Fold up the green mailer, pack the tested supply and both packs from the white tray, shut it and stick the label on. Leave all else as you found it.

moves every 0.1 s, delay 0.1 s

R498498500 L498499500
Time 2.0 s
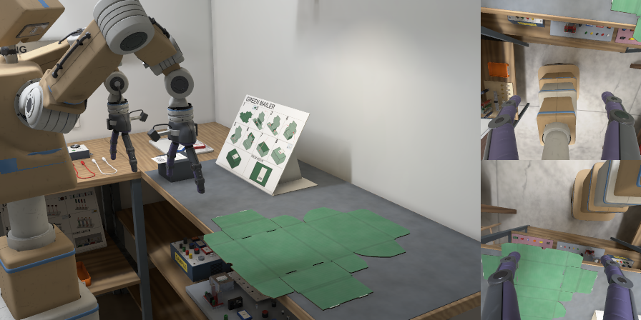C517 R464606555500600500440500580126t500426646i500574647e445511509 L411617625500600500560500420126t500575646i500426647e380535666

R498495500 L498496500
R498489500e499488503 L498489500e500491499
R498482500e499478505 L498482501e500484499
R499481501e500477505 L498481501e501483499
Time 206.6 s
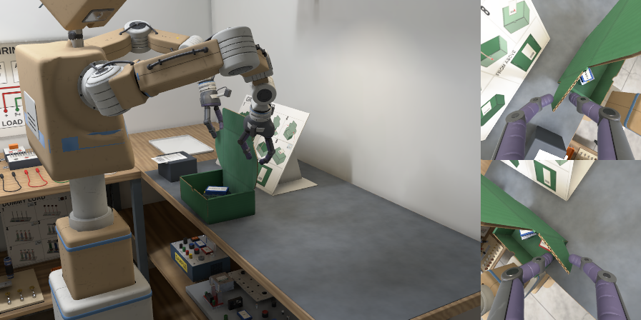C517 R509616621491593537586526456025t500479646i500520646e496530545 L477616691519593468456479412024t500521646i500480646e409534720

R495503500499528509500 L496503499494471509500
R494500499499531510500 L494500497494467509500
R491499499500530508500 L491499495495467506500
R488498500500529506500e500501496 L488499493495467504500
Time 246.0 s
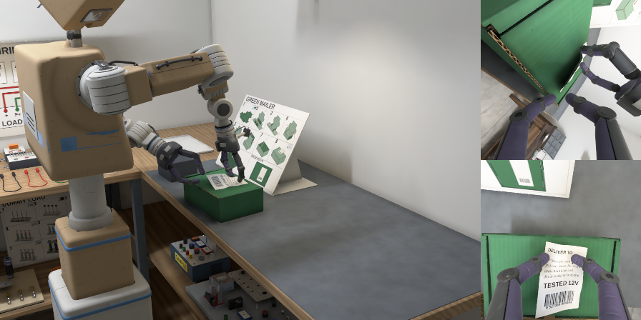C517 R493640652517598511554500416034t500474646i500524646e481545597 L464635643581551469558422523014t500516645i500485647e378605716

R498496497i500504502 L495498506500502501500t500500501
R496489496 L490497514500504500500
R484489490t500501500i500502501 L485496524500506500500
R474495483t500501499i500498499e505491492 L481495532500508500500
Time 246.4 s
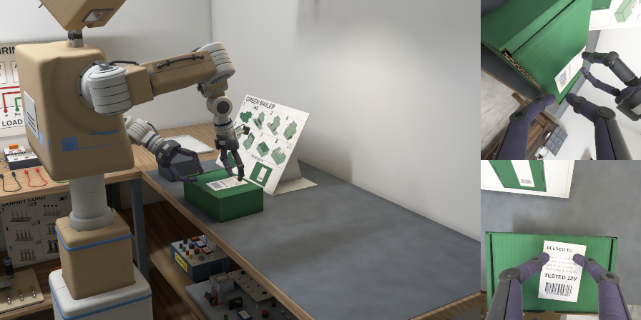C517 R492637652517598511554500416038t500473647i500528648e481543597 L461635647579551466559422521015t500516646i500484647e375602720

R480505486 L480495537500509500500
R491512493 L483495539500509500500
R498509498 L485494541500509500500
R500502498 L485494542500509501500
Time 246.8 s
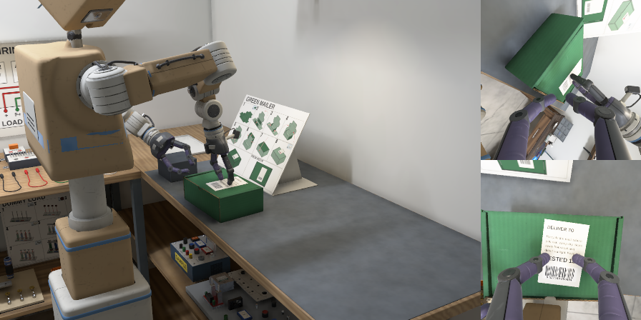C517 R485640647517598511554500416034t500475646i500526647e483542595 L453633664575551457561422513015t500516646i500484647e364589733

R499495498 L488495534500508501500
R496488496 L492496524500506500500
R486488489 L495497512
R476495484
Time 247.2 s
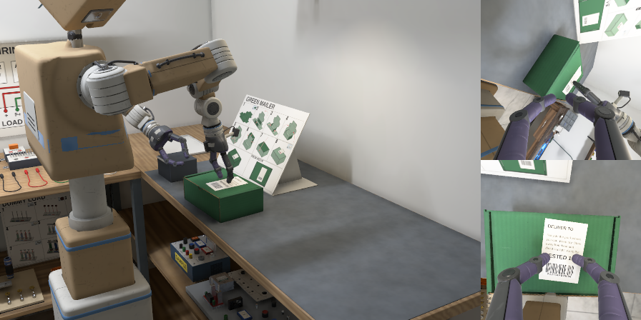C517 R483637646517598511554500416034t500474646i500526647e483541594 L448631677570551450562422507015t500516646i500484647e354577739

R481506487
R491513494
R498509498
hold
